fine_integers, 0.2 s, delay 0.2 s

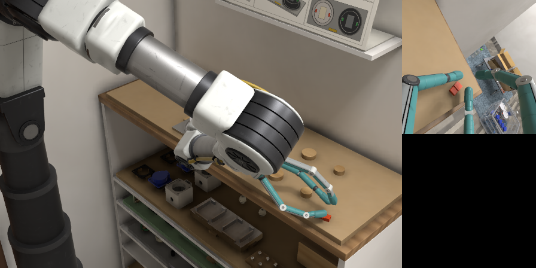R 418 -495 917, 39 -77 -50, -79 -56 24, 24, tips 0 -18 200, 16 9 199, -16 9 200. Base. Camera -375 -1000 1688, 56 63 -55, 74 -67 -2
41798,-49462,91651,20905,-9081,10165,2387,0,-1801,19970,1607,943,19947,-1613,878,19980,0,0,0

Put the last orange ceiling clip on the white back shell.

41878,-49513,89882,20907,-9095,10163,2386,0,-1785,19974,1608,948,19942,-1617,875,19976,-1,-11,0
